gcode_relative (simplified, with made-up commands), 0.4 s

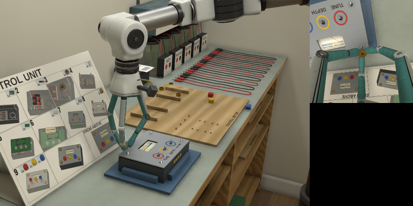R 514 276 86, 0 0 -100, 68 73 0, 12, tips 0 -10 199, 12 8 199, -10 7 199. Base. Camera 45 1179 616, 37 -85 -37, -91 -41 5

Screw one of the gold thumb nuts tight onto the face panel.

G91 G1 X-5.9 Y-2.0 Z-5.9 A0.0 B0.0 C0.0 S0.0
